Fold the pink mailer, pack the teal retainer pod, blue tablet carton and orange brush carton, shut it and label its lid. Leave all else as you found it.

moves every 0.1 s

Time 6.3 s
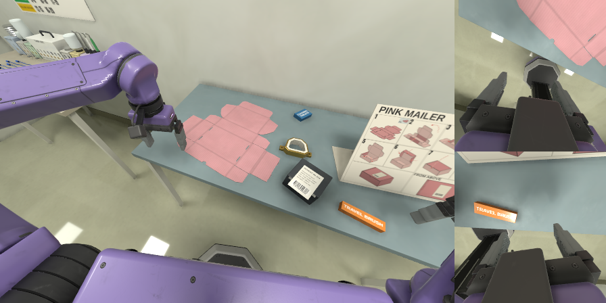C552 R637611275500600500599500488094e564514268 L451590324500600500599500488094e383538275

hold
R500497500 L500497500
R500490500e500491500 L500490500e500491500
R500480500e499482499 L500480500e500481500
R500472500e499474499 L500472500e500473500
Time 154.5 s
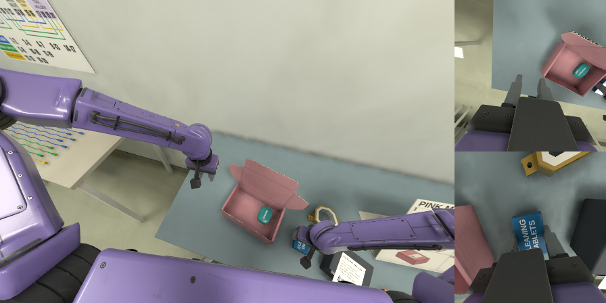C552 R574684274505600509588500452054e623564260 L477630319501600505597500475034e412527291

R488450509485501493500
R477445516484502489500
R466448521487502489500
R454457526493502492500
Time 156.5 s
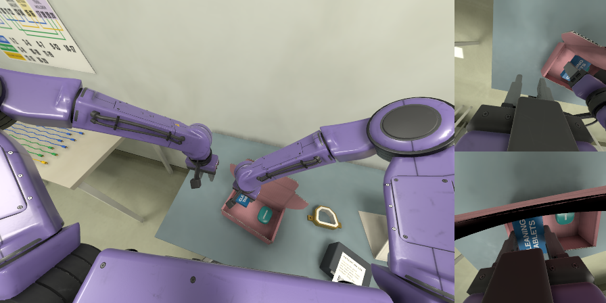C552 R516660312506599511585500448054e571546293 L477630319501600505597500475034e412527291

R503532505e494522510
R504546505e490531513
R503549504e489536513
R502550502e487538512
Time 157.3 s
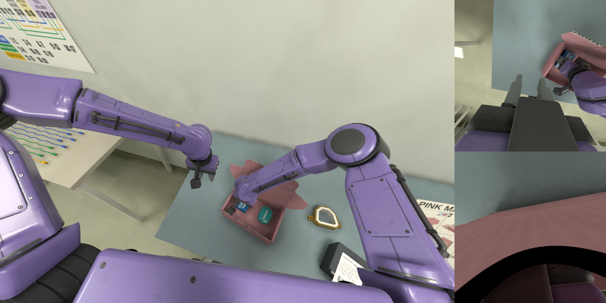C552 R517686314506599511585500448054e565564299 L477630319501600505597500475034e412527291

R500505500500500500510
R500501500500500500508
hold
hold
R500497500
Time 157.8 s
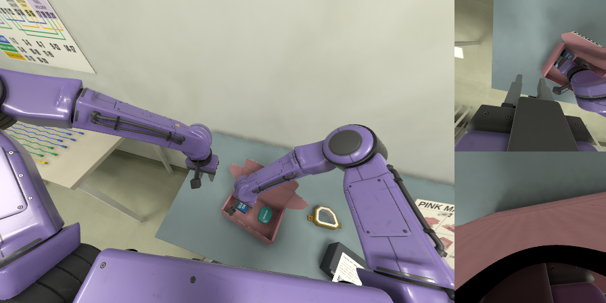C552 R517687314506599511585500448062e564565300 L477630319501600505597500475034e412527291

R500482500
R500464500e510473494
R499450499e514462490
R499444498e515462488
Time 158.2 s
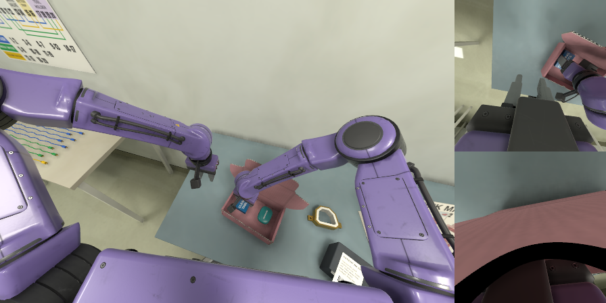C552 R517675314506599511585501447062e567558298 L477630319501600505597500475034e412527291

R498444496e514461486
R497446494e512464485
R497462494
R498479496
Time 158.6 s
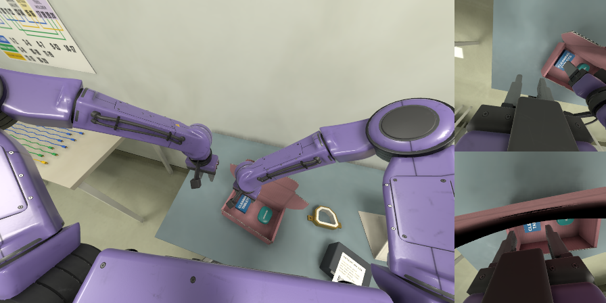C552 R516660312506599511585501448062e571546294 L477630319501600505597500475034e412527292

hold
hold
hold
B499500499
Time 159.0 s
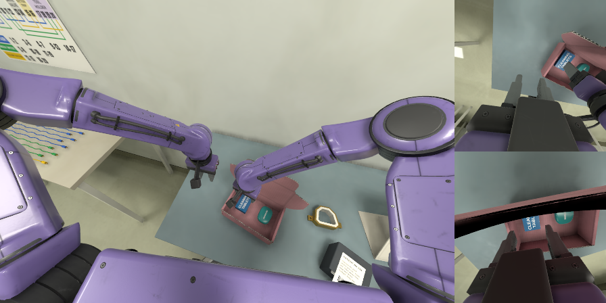C552 R516659312506599511585500448062e571545293 L477630319501600505597500475034e412527291

B495500491
B488500477
B479501459
L502499497 B471501444
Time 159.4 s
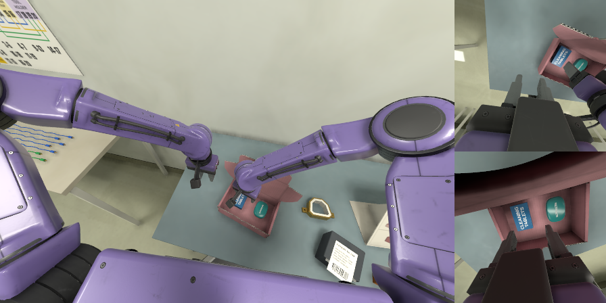C552 R517659312507599510585500448062e570545295 L477630318502600505597500475034e411527290

R502498497 B464502433
L502499497 B461503427
R501499499 B460503424
L500500500 B462503429
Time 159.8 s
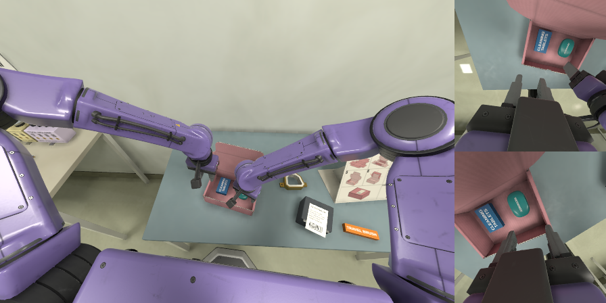C552 R516659312506599511585500448062e569545297 L477630319501600505597500475034e410527292

B465502437
L499500501 B472502448
B480501463
R498501501 B489500480
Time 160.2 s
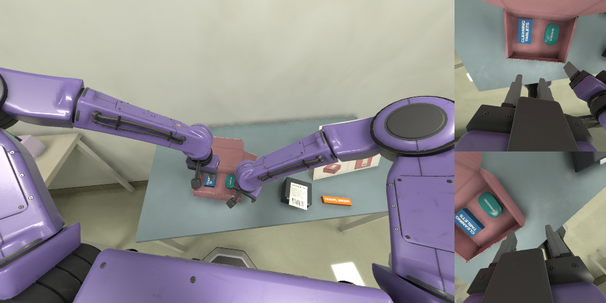C552 R516659313506599511585501448062e571545295 L477630319501600506597500475034e412527293

L498501503
hold
L498501502
hold
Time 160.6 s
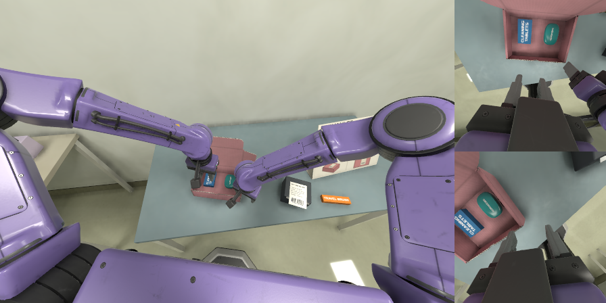C552 R516659312506599510585500448062e571545292 L477630319501600505597500475034e413527291

R500499499
hold
hold
hold
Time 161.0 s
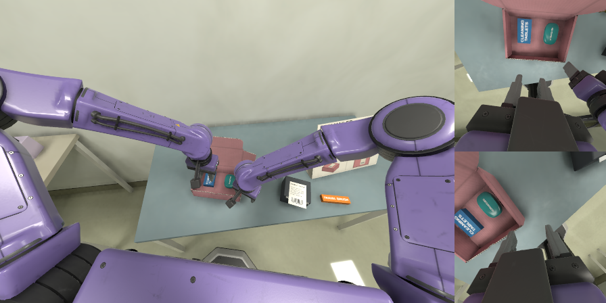C552 R516659312506599511585500448062e571545293 L477630319501600505597500475034e412527292

R523500502500508500500 L481507510499499499500
R547500503500516500500e531493489 L462512520498498498500
R567500504500523500500e544491482 L446518528498496498500e455524495
R571501504500525500500e548493479 L441520530498496498503
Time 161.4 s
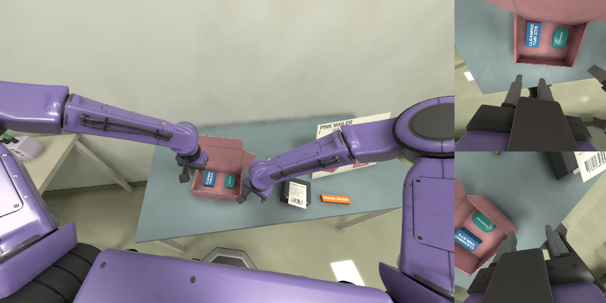C552 R530659313508599510575501434062e578543290 L466634325503600504597498478035e404531291

R572501504500527500500e545493476 L440521531498496498500
R573500505500528500500e543495475 L440520531498496498500
R573500504499530500500e541496473 L440520531497496498500
R574500505499530499500e539498472 L440520531497496498500
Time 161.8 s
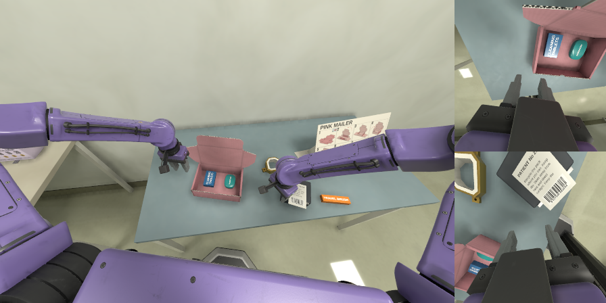C552 R554659315510599506551501414062e594541282 L446641335506600501598494482037e391540288

R574501504499531499500e536500472 L440521532497496498500
R574501505500531499500e534502472 L443519530498496498503
R573502505500530499500e532504472 L458514521
R573503505500528499500e529507474 L477508511
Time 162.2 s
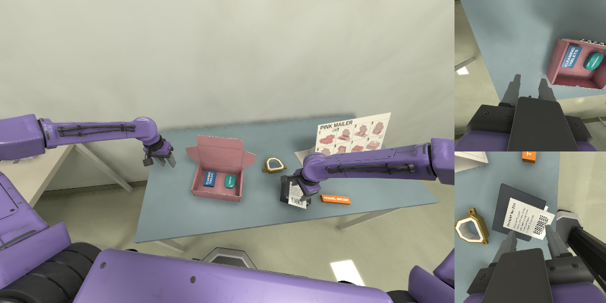C552 R578659316511599502518500402062e606542272 L430647344509600498599491486040e384549285

R573506504500525499500e526510476 L492502504
R573509504500521499500e524513478
R572514503500515499500e522517481
R570517503500510500500e521522483 L500500501500500500500
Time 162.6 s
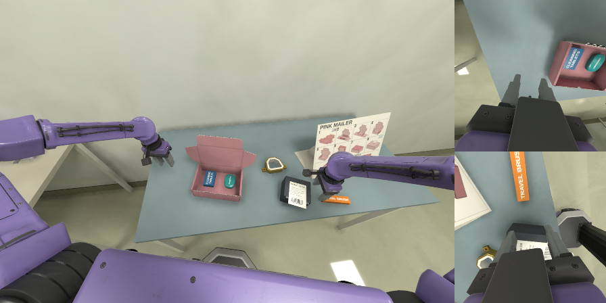C552 R601663318512599500496500400062e614546265 L428647344508600499599491486040e383550285

R569520503500506500500e520525485
R566520503e517526488 L500500500
R548515502e511519493
R527509501500500499500e505511498
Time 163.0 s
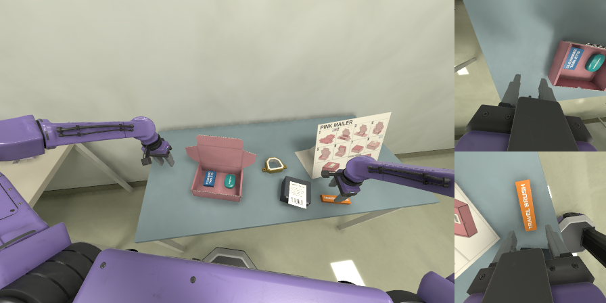C552 R621668319511599499491500400062e620554260 L428646344509600498599491486040e383550285

Re502504499
hold
hold
hold
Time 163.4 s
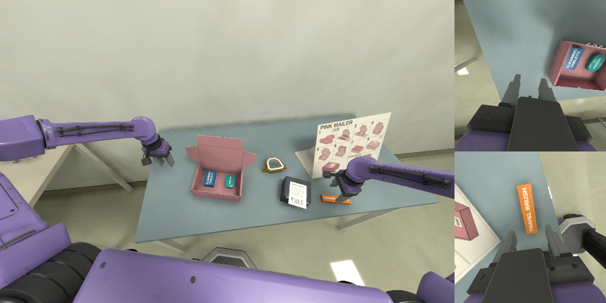C552 R622669319512599499492500400062e621555260 L429647344509600498599491486040e383550285

R500516500
R500532501500501500500
R500546501
R500547501e493528522
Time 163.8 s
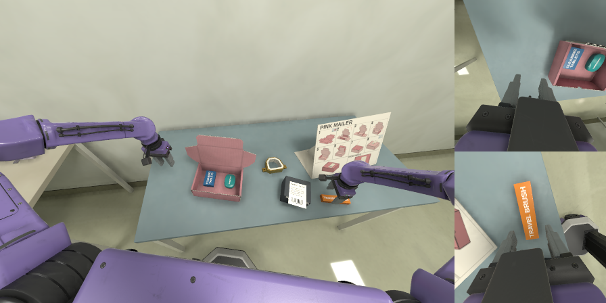C552 R622679319512599498491499400062e619559265 L428647344509600499599491486040e383550285

R500538501e495525516
R500526500501500500495
hold
R499505499501500500495
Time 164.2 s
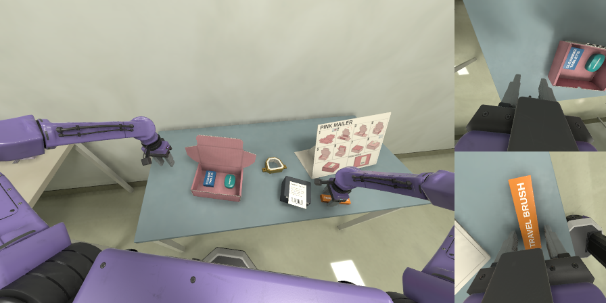C552 R622687319512599498491500400052e617566269 L428646344509600499599491486040e383549285

hold
R500500500500500500495
hold
R500500500500500500495
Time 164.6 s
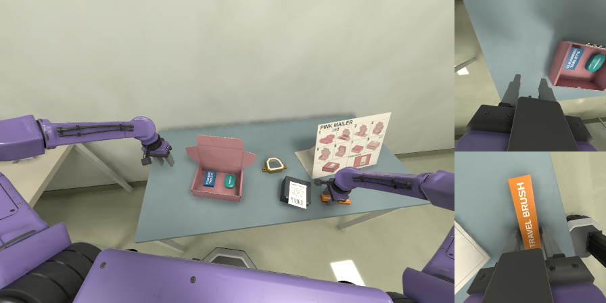C552 R622687319512599499491500400042e617566269 L428647344509600498599491486040e383549285

R500500500
R500500500500500500495
hold
R500500500500500500495
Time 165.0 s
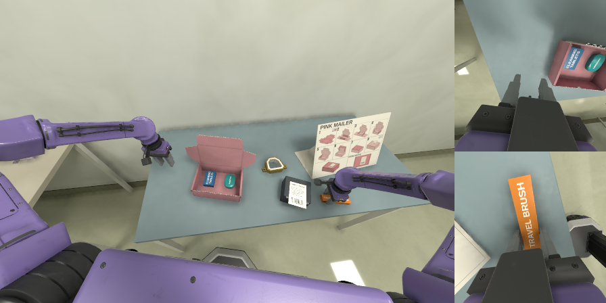C552 R622687319512599499491500400034e617566269 L429647344509600498599491486040e383549285

hold
R500500500500500500495
hold
R500498500500500500495
R500490500
R500480500
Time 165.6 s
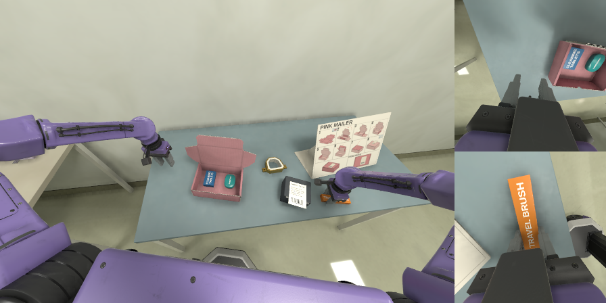C552 R622687319512599499491500400033e617565269 L428647344509600498599491486040e383549285

R500464500
R497452499e508473477
R482446498500498500500
R465447496499495499500
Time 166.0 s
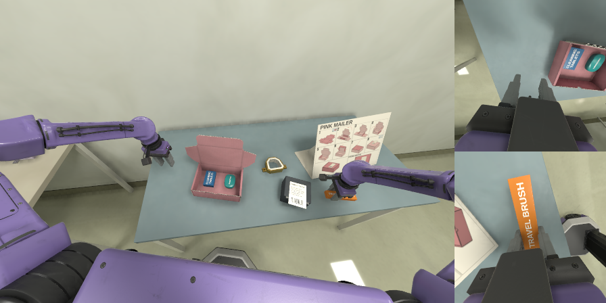C552 R621673319512599500491501400033e619557263 L428647344509600498599491486040e383549285

R450450496499493498500e491463492
R443454495499491498500
R438460495499489499500
R435468495499486500500e481472507
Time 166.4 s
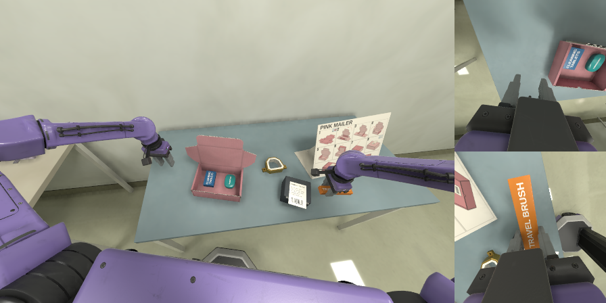C552 R604658318514599501500501400033e616545261 L429647344509600498599491486040e383550285

R431477495499484500500e478478514
R428486495499482501500e476485520
R425494495499480501500e473490527
R424501495499478502500e470495531
